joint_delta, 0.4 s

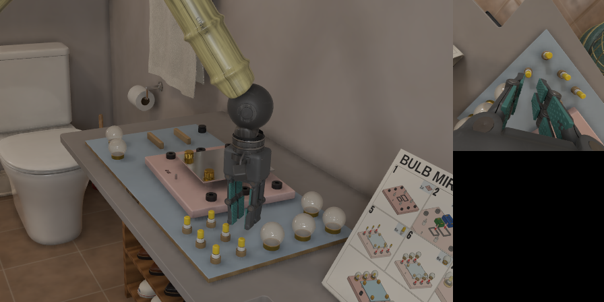R joints 143 17 -35 108 16 -33 109, 581 -621 97, 0 0 -100, -34 94 0, 26. Torso joints 568. Camera -125 -1363 652, 61 70 -38, 76 -65 4

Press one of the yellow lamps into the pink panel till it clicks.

R497515491505496512484500
